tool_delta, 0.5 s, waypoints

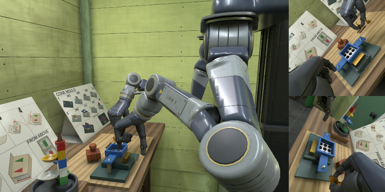R -106 310 871, 0 100 1, -56 0 -83, 5, tips 15 32 124, 16 59 125, 7 45 63, -10 42 56, -22 42 51. L -47 286 640, -1 100 0, 85 1 -53, 53, tips 15 0 124, 15 -93 125, 6 -43 74, -10 -41 65, -22 -40 58. Base. Camera 427, 0 18 98, 100 1 0

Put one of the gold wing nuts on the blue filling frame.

R535534510500501467495t501506498i501494498m500499502r500501500l500500501 L498504501499501502501t500500500i500499500r500500500l501501502 B500500500
